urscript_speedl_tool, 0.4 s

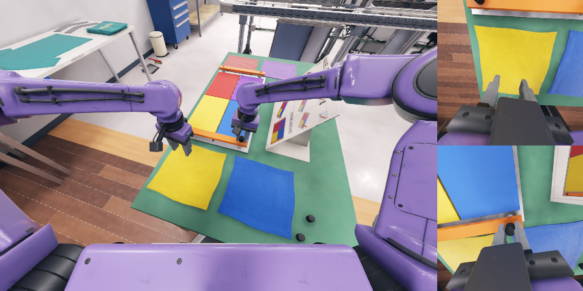R 99 482 386, 0 100 0, 95 0 -30, 21. L -129 420 288, 0 100 0, 90 0 -43, 44. Base. Head 0 54. Camera 561, 0 81 58, 100 0 0

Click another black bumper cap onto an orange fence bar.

speedl(in_tool([-0.002, 0.000, 0.012, 0.00, 0.00, 0.00]), a=5) # right
rq_move(255) # right
speedl(in_tool([0.000, 0.000, 0.000, 0.00, 0.00, 0.00]), a=5) # left
rq_move(136) # left
set_base([0.000, 0.000, 0.000])
set_head([0.00, 0.00])
